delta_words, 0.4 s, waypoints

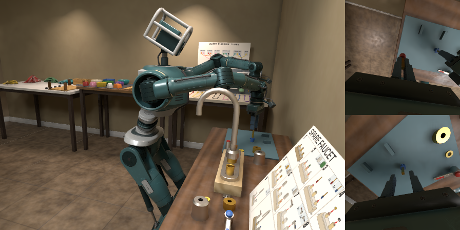R 440 364 1183, 0 100 0, -63 0 -78, 36. L 474 275 1356, 1 100 0, -30 0 -96, 7. Base. Camera 458, 1 26 97, 100 -3 0

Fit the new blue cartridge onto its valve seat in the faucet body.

R down 46 near 1 tipaway 0 L right 0 close 7 B500500500
